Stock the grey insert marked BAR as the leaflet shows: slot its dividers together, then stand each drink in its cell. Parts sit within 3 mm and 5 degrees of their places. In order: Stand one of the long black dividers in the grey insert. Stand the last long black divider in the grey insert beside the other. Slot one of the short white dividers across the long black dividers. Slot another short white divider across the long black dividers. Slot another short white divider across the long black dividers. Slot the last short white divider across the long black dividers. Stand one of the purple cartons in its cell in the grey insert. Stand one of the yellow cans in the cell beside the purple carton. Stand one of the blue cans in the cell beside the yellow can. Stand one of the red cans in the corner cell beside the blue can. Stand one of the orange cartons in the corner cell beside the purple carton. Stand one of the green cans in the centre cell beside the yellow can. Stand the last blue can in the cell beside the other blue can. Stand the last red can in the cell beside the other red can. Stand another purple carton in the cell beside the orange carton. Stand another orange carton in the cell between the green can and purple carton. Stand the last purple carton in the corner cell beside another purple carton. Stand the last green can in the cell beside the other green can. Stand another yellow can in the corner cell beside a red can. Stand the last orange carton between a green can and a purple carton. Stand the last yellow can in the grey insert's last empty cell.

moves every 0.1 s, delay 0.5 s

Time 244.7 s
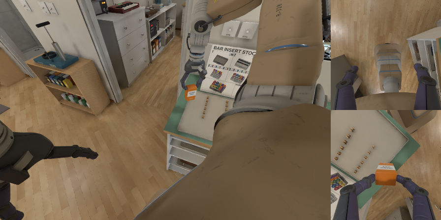C548 R531601378502600502408503460043t500470646i500529646e564500342 L446575267500600500565500576126t500575646i500426647e415499224 E450548

R498505486499494500500
R499500494
hold
hold
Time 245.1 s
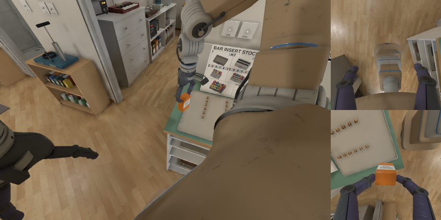C548 R522601354503600505438506422043t500470646i500529646e561495340 L446574267500600500565500576126t500575646i500426647e415499224 E450548

hold
B497499500
B491496500
B485492500
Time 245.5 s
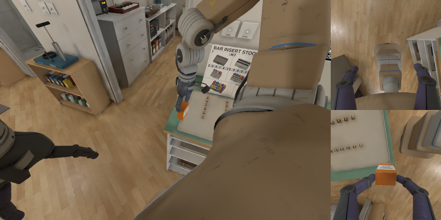C548 R521603349503600505445506417043t500470646i500529646e560496340 L446574267500600500565500576126t500575646i500426647e415499224 E450548

R503498498 B479489500
B473487500
B466484500
B461481500
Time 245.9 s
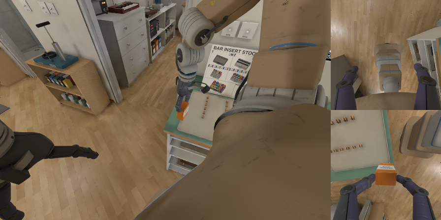C548 R522603349503600505445505417043t500470646i500529646e562496340 L446575267500600500565500576126t500575646i500426647e416499224 E450548

B456479501
B452477501
B447474500
B445473500
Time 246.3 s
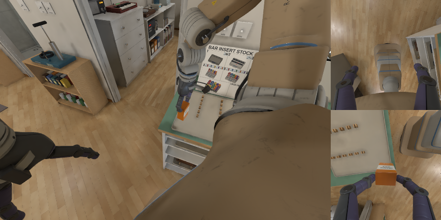C548 R522603349503600505444505417043t500470646i500529646e563496339 L447574267500600500565500576126t500575646i500426647e418499223 E450548

B441472500
B440471500
B439470500
B437469500
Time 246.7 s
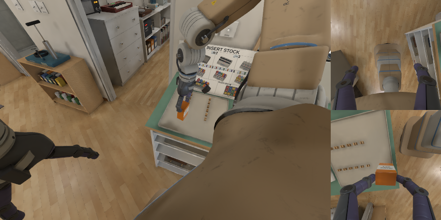C548 R522603349503600505445505417043t500470646i500529646e564496339 L447574267500600500565500576126t500575646i500426647e418499224 E450548

B438470500
B438470501
B440471501
B441471500
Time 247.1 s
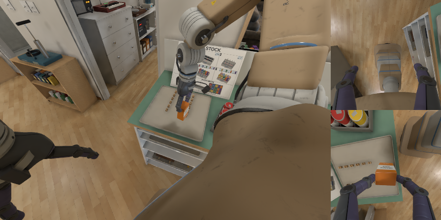C548 R522603349503600505445505417043t500470646i500529646e564496339 L446575267500600500565500576126t500575646i500426647e419499223 E450548

B443472500
B448475500
B451476500
B455478500
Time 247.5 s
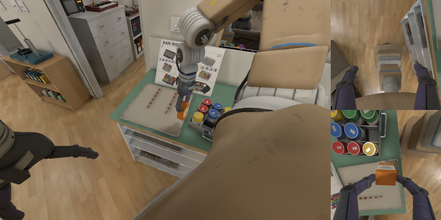C548 R521603349503600505445505417043t500470646i500529646e563496339 L446574267500600500565500576126t500575646i500426647e418499223 E450548

B460481500
B466484500
B472486500
B478489501
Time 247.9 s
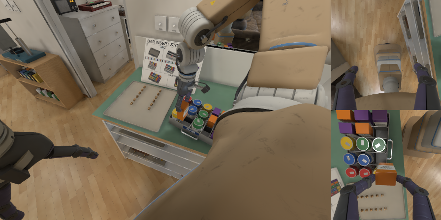C548 R521603349502600505445505417043t500470646i500529646e562496340 L446574267500600500565500576126t500575646i500426647e417499224 E450548

B484492501
B489495500
hold
hold
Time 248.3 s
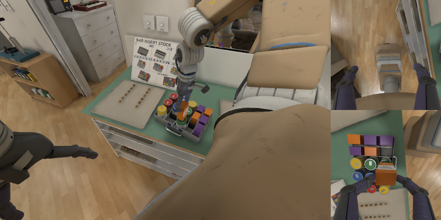C548 R521603349503600505445505417043t500470646i500529646e560496340 L446574267500600500565500576126t500575646i500426647e415500224 E450548

hold
hold
hold
hold
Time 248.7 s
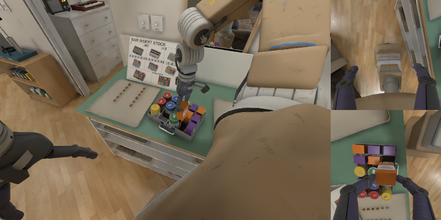C548 R521603349503600505445505417043t500470646i500529646e559496340 L446574267500600500565500576126t500575646i500426647e414500224 E450548

hold
hold
R501498494
R503499490
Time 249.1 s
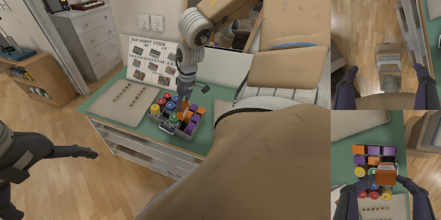C548 R521603349503600505445505417043t500470646i500529646e560496340 L446575267500600500565500576126t500575646i500426647e415499224 E450548

R503501489
R503503491
R502502493
hold
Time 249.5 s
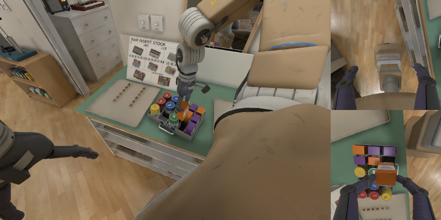C548 R521603349503600505445505417043t500470646i500529646e560496340 L446574267500600500565500576126t500575646i500426647e415499224 E450548

hold
hold
hold
hold
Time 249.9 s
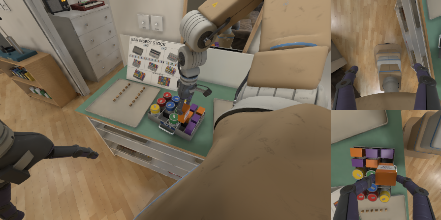C548 R523605345503600505445505417043t500470646i500529646e560496341 L446574267500600500565500576126t500575646i500426647e415499224 E450548

hold
hold
hold
R501504499
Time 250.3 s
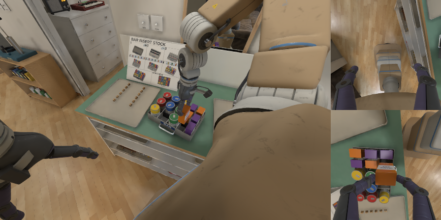C548 R523605345503600505445505417043t500470646i500529646e560496341 L446574267500600500565500576126t500575646i500426647e415499224 E450548

R502510499501501500500
R501516499
R500518499
R500516499
R501513498
R501510498
R500509498
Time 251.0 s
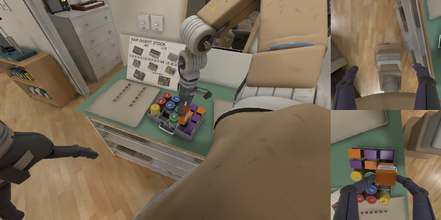C548 R523608345503600505444506417043t500470646i500529646e558499343 L446574267500600500565500576126t500575646i500426647e415499224 E450548

R500509498
R500508499
R500509499
R500511498
